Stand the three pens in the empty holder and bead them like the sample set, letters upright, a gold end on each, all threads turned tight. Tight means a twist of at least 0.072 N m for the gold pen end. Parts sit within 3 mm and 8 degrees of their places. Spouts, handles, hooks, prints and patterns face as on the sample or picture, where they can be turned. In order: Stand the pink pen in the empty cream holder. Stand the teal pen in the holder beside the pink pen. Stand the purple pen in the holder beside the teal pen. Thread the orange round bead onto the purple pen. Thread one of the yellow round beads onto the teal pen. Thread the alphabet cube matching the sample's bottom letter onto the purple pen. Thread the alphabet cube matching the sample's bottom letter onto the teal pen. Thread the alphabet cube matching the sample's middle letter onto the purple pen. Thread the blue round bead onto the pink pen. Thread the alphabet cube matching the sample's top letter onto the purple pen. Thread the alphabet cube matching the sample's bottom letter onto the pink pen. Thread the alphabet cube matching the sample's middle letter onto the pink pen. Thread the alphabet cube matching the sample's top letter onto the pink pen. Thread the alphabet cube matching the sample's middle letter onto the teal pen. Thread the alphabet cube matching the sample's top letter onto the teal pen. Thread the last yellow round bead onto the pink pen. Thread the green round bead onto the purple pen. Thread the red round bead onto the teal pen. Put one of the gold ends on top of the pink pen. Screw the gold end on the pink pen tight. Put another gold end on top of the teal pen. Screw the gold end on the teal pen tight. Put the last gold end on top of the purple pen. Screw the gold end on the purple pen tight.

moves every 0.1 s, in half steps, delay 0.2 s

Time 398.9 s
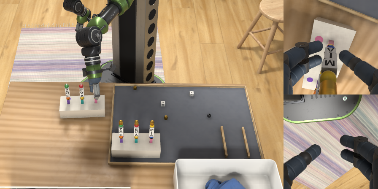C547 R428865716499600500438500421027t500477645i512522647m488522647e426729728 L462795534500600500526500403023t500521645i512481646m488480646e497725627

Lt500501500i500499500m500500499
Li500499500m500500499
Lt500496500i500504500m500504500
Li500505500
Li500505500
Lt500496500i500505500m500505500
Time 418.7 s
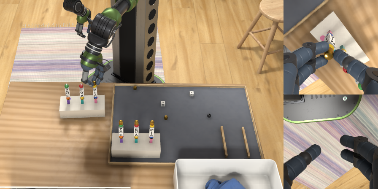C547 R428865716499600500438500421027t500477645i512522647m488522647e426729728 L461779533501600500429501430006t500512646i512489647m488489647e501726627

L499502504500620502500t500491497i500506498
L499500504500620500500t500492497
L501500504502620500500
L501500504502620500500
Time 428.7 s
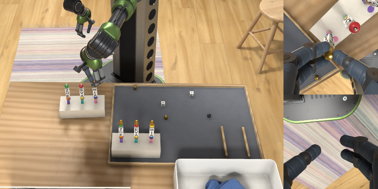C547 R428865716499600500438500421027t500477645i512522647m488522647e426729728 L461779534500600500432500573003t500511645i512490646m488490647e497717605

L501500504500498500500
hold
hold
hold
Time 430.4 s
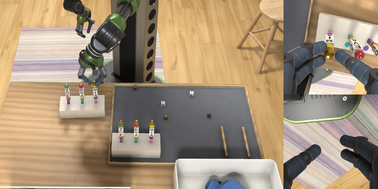C547 R428865716499600500438500421027t500477645i512522647m488522647e426729728 L461779533501600501404501472012t500515645i512486646m488485647e501724621

L500500500498424502500i500504501m500506500
L500502500498466502500t500495500i500504500
L500502502498494500500t500494500i500506500m500506500
Lt500499500i500506500m500502500
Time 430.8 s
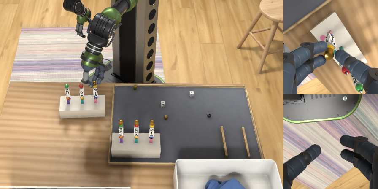C547 R428865716499600500438500421027t500477645i512522647m488522647e426729728 L461779533500600500443500418009t500514646i512487647m488487647e501726628

Lt500497499i500502499m500503499
Lt500494497i500504497m500506497
Lt500491496i500505497m500507497
Lt500493497i500504498m500505498
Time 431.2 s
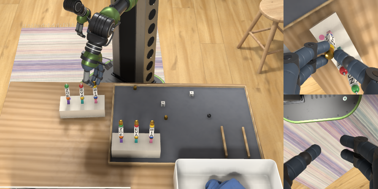C547 R428865716499600500438500421027t500477645i512522647m488522647e426729728 L461779533500600500446500416006t500513646i512490648m488490648e501726629

Lm500505498
L500500502500520500500
L500500502502556500500
L500502502500586500500i500505498
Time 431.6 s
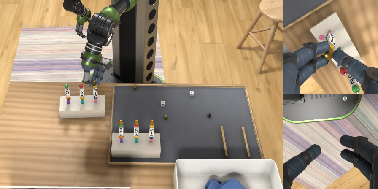C547 R428865716499600500438500421027t500477645i512522647m488522647e426729728 L461779533500600500445500416004t500511646i512490647m488490647e501726629

L499502504500600500500t500493497m500506497
L499502504500604502500
L499500504500606502500
L499500504500588502500t500493497
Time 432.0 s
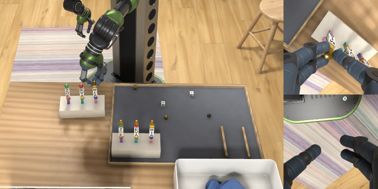C547 R428865716499600500438500421027t500477645i512522647m488522647e426729728 L461779533501600500415501447004t500511645i512490646m488490647e501725625

L500500502500552502500i500506498
Lt500492497m500506498
hold
hold
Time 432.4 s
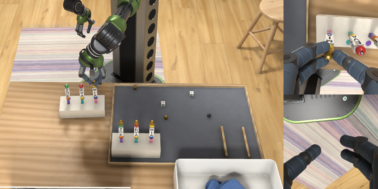C547 R428865716499600500438500421027t500477645i512522647m488522647e426729728 L461779534500600500400500499003t500511645i512490646m488491646e501723618

hold
hold
hold
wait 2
L501500504500534500500
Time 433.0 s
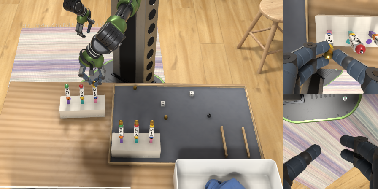C547 R428865716499600500438500421027t500477645i512522647m488522647e426729728 L461779534500600500400500500003t500510645i512490647m488491647e501723617

L501500504500566500500
L501500504500588500500
L501502504500592500500
L501502504500594500500
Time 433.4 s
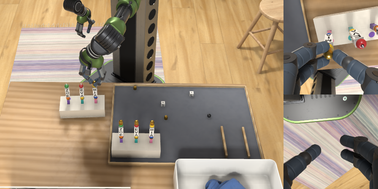C547 R428865716499600500438500421027t500477645i512522647m488522647e426729728 L461779534500600500403500525003t500510645i512490647m488492646e500722614

L501500506500590500500
L501500504500562500500
hold
Li500509496
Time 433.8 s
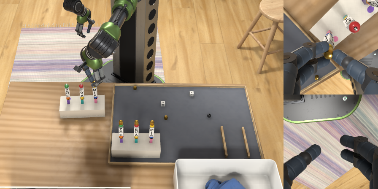C547 R428865716499600500438500421027t500477645i512522647m488522647e426729728 L461779534500600499432500573003t500510645i512489647m488492646e497717606

hold
Lt500493497i500508497
Lt500495498i500506498
Lt500498499i500502499m500501499
Lt500501500i500499500m500499500
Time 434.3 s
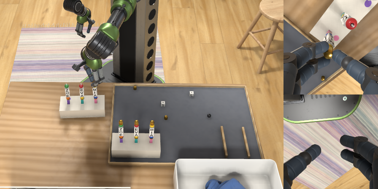C547 R428865716499600500438500421027t500477645i512522647m488522647e426729728 L461779534500600500437500578002t500510645i512489647m488493646e496716604

Lt500502500i500498500m500497500
Lt500503500i500497500m500496500
Lt500504500i500496500m500495500
Lt500504500m500492500
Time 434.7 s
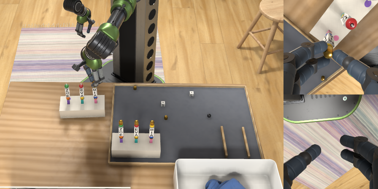C547 R428865716499600500438500421027t500477645i512522647m488522647e426729728 L461779535500600500437500578005t500512645i512486647m488492646e496716604

Lt500504501m500492501
Lt500502500i500500499m500496500
Lm500499500
L500500502500494500500t500501500m500501500
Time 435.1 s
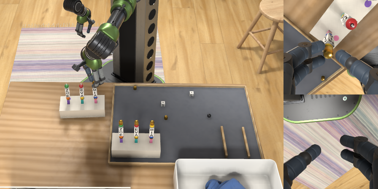C547 R428865716499600500438500421027t500477645i512522647m488522647e426729728 L461779534500600500437500578015t500516645i512483647m488484646e496716604

L500500502500458500500
L500502500500418500500
L500502500500390502500
L500500500498386502500
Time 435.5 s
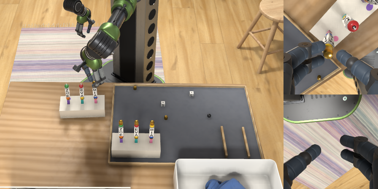C547 R428865716499600500438500421027t500477645i512522647m488522647e426729728 L461779534500600500426500568016t500517645i512484646m488484646e497717605

L500500502489412504500
L497502504477446503500
L497504505467470501500
L499504506464476499500
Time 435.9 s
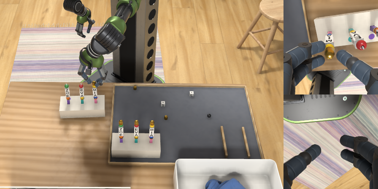C547 R428865716499600500438500421027t500477645i512522647m488522647e426729728 L461779534500600496401500512016t500517645i512484646m488484646e500722616

L501504506465478499500
L501504506465478499500
L499504506465478499500
L499504504466480497500
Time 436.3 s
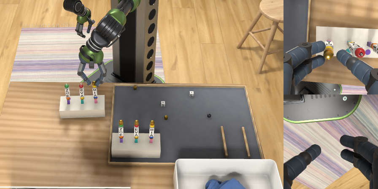C547 R428865716499600500438500421027t500477645i512522647m488522647e426729728 L461779534502597475400501496016t500517645i512484646m488484646e503727629

L499502504476486499500
L502500502488494500500
hold
L502502500
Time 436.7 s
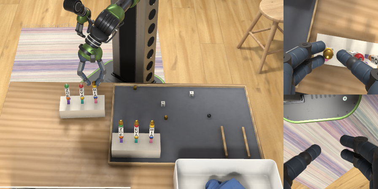C547 R428865716499600500438500421027t500477645i512522647m488522647e426729728 L460779534506591459401500484016t500517645i512484646m488484646e505729640

hold
hold
hold
Lt500495500i500504500m500504500
L500502502
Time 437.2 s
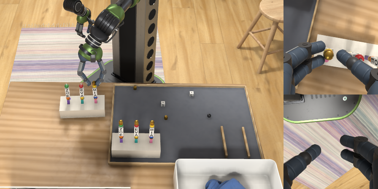C547 R428865716499600500438500421027t500477645i512522647m488522647e426729728 L461779534507591459401500484016t500517645i512484646m488484646e506729641

Lt500495500i500504500m500504500
Lt500495500i500504500m500504500
Lt500500499i500504500m500499500
L502500502500502500500i500502500m500499500
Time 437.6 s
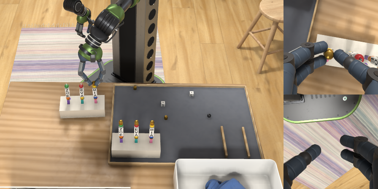C547 R428865716499600500438500421027t500477645i512522647m488522647e426729728 L461779534507591459401500484008t500513646i512487646m488487646e506729640

L504502503500514500500t500492497i500505498m500506498
L504502503500528500500t500484494i500509496m500512496
L504502503500538500500t500485494
L504500503500542500500i500509496
L504500501500542500500m500512495
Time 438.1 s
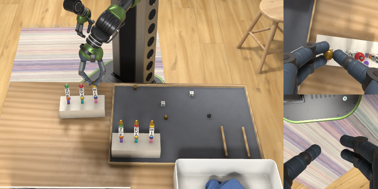C547 R428865716499600500438500421027t500477645i512522647m488522647e426729728 L461780534504591458400500492004t500510645i512490646m488488646e506729640

L504500501500542500500
L504500501500542502500
L504500501500542502500t500486493i500511495m500513494
L504500501500544500500t500484492i500512494m500514494
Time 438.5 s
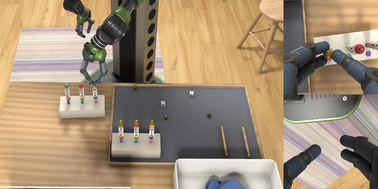C547 R428865716499600500438500421027t500477645i512522647m488522647e426729728 L461779534493591459402500518004t500510645i512490646m488488646e506728637

L502500498498544500500t500482491i500514494m500515494
L502500500500542500500t500487494i500508497m500511496
L502500500500542500500t500488495i500507497
L504500501500542500500t500486493i500508496m500512495
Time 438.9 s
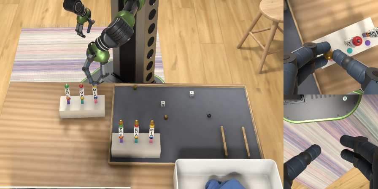C547 R428865716499600500438500421027t500477645i512522647m488522647e426729728 L461779534482591462410500544003t500510645i512491645m488489646e505727632

L502502500500542502500t500484492i500510495m500513495
L502502498500542502500t500482490i500512494m500514494
L502502498500542500500t500482491
L502502500500542500500
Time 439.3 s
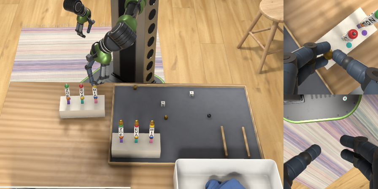C547 R428865716499600500438500421027t500477645i512522647m488522647e426729728 L461779535473591468424500565002t500510645i512491645m488490645e505726626

L502502500500542500500
L502502500500542500500t500484492i500511495m500512495
L502502498500540500500t500488495i500508497m500509497
L502500500500528500500t500492497i500504498m500506499
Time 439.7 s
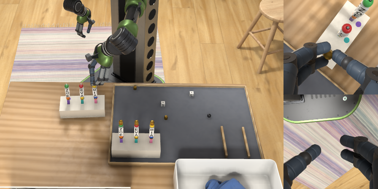C547 R428865716499600500438500421027t500477645i512522647m488522647e426729728 L462779535465591476444500583002t500509644i512491645m488490645e504724618

Lt500493497i500503498m500504499
hold
Lt500491496i500506498m500506498
L500502502t500490496
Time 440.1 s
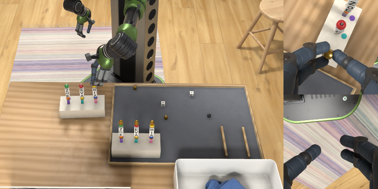C547 R428865716499600500438500421027t500477645i512522647m488522647e426729728 L462779535461591483460500592003t500510645i512490646m488490645e504721613

Lt500492497i500506498m500505498
Lt500497499i500502499m500502499
Lt500501500i500499500m500499500
Lt500502500i500497500m500498500
Lt500504500i500496500m500496500
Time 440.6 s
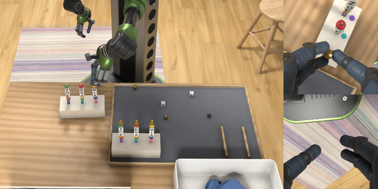C547 R428865716499600500438500421027t500477645i512522647m488522647e426729728 L462779535461591483460500592003t500510645i512489646m488490645e504721613

Lt500505500i500496500m500495500
Lt500506500i500495500m500493501
Lt500505500
Li500498500m500497501
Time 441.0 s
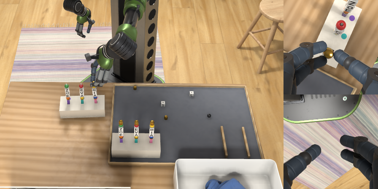C547 R428865716499600500438500421027t500477645i512522647m488522647e426729728 L462779535461591483460500592011t500514645i512486646m488487645e504721613

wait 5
Lt500499500i500501500m500501500
Lt500496499i500504499m500504499
Lt500499500i500501500m500501500
Lt500497499i500503499m500503499
L500500502500492500500t500501500i500500501m500500501
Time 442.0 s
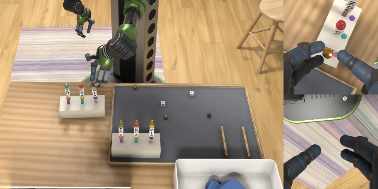C547 R428865716499600500438500421027t500477645i512522647m488522647e426729728 L462779535461591483461500592016t500517645i512484646m488484646e504721613

L500500502500478500500t500497499i500502499m500502499
L499500504500464500500t500496499i500503499m500503499
L499500504500458500500t500501501i500499500m500499500
L497500504500456500500
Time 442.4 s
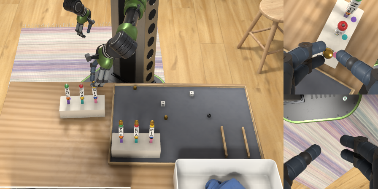C547 R428865716499600500438500421027t500477645i512522647m488522647e426729728 L462779534463591480453500588013t500515644i512485646m488485646e504722614

L497502504500456500500m500498501
L497502504500456500500
L497502504500456500500
L498500502498456500500
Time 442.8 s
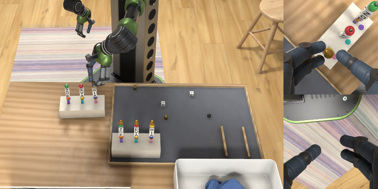C547 R428865716499600500438500421027t500477645i512522647m488522647e426729728 L461779535470591471431500572015t500517645i512484646m488484646e505725622

L498500502498456500500
L500502502498456502500
L497502504500456502500
L498500502500456502500
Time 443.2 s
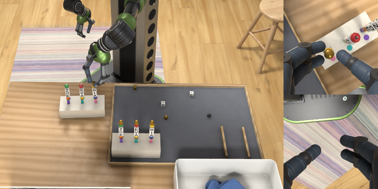C547 R428865716499600500438500421027t500477645i512522647m488522647e426729728 L461779534479591464414500550016t500517645i512484646m488484646e505727629

L498500502500456500500
L498500500498456500500
L500502502498456500500
L498500502498466500500
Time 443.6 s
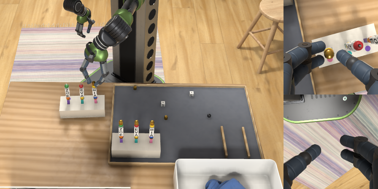C547 R428865716499600500438500421027t500477645i512522647m488522647e426729728 L461779534490591460403500524016t500517645i512484646m488484646e506728635

L500502502500480500500
hold
hold
hold
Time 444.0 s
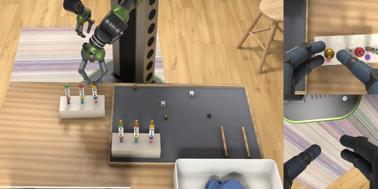C547 R428865716499600500438500421027t500477645i512522647m488522647e426729728 L461779534498591458400500506016t500517645i512484646m488484646e506728639

L500500500
L498500500t500496500i500503500m500504500
L498500500498500500500i500504500
Lt500495500m500505500
Lt500495500i500504500m500505500
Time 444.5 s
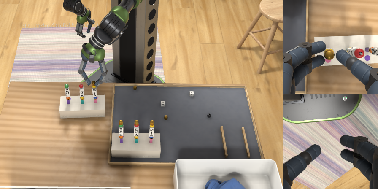C547 R428865716499600500438500421027t500477645i512522647m488522647e426729728 L461779534498591458400500505013t500515645i512485646m488485646e506728639

Lt500501500i500504500m500501500
Lt500501500i500504500m500499500
Lt500498499i500499500m500502499
Lt500489496i500504498m500508497
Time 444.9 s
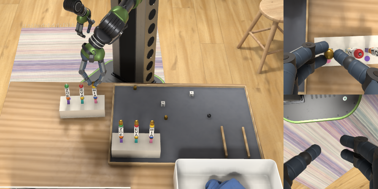C547 R428865716499600500438500421027t500477645i512522647m488522647e426729728 L460779534498591458400500505008t500513646i512489647m488488647e506728639

Lt500483493i500509496m500512495
Li500511495m500512495
Lm500512495
Lm500513495
hold
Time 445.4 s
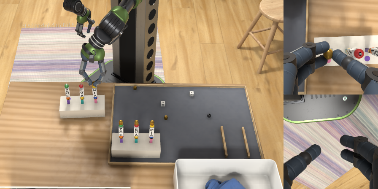C547 R428865716499600500438500421027t500477645i512522647m488522647e426729728 L460779534498591458400500505004t500510645i512490646m488489646e506728639

hold
L502502502500502500500
L504502503500514500500
L504500503500530502500
L505500503500540502500
L505500503500544502500
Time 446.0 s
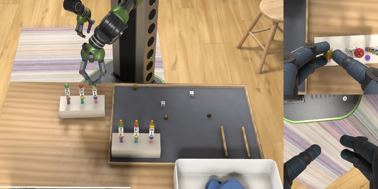C547 R428865716499600500438500421027t500477645i512522647m488522647e426729728 L461779534497591458400501508003t500510645i512490646m488489646e506728638

L506502501500544500500t500488494i500509496m500512495
L504502499500546500500t500492497i500506498m500508497
L504502499500546500500m500507498
L502502498500546500500t500490496
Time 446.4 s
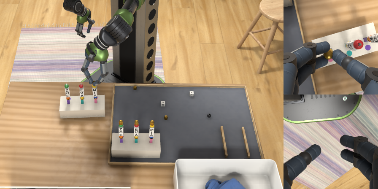C547 R428865716499600500438500421027t500477645i512522647m488522647e426729728 L461779534486591460406500533003t500510645i512490646m488490646e506728635

L502502498500544500500t500489495i500507497m500507498
L502502500500544500500t500488494i500509496m500509496
L504502501500544500500
L504502501500544500500t500487494i500511496m500510496
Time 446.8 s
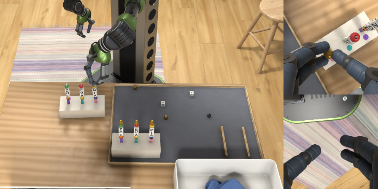C547 R428865716499600500438500421027t500477645i512522647m488522647e426729728 L461779534475591465419500558003t500510645i512490646m488490646e505726628

L502500500500544500500
L502500500500544500500t500486493i500512495m500511496
L502502500500544500500
L502502500500542500500t500484492i500514494
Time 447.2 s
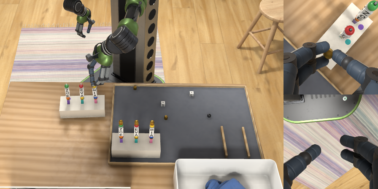C547 R428865716499600500438500421027t500477645i512522647m488522647e426729728 L462779534467590473438500578002t500510645i512490646m488491646e505724621

L500500500500530500500
Lt500482491i500515492m500511495
hold
Lt500481491i500517492m500511495
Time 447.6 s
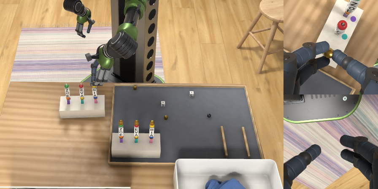C547 R428865716499600500438500421027t500477645i512522647m488522647e426729728 L462779535461590482459500591002t500509644i512489647m488492646e504722613

hold
Lt500486493i500514494m500509496
Lt500495498i500505498m500503499
Lt500501500i500499500m500499500
Lt500502500i500498500m500498500
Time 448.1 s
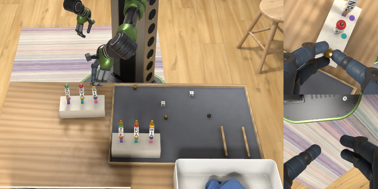C547 R428865716499600500438500421027t500477645i512522647m488522647e426729728 L462779535461591483461500592002t500509644i512489646m488492646e504721613

Lt500503500i500498500m500496500
L502502502t500504500i500497499m500495500
L502502502t500507500i500495499m500491500
Lt500506501m500493501
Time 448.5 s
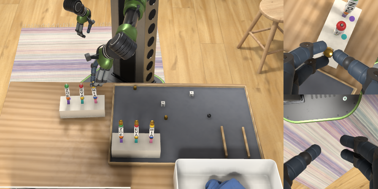C547 R428865716499600500438500421027t500477645i512522647m488522647e426729728 L462779534461590483461500592007t500512645i512485647m488490646e504721613

Li500498501
Li500500501
Lt500501500
hold
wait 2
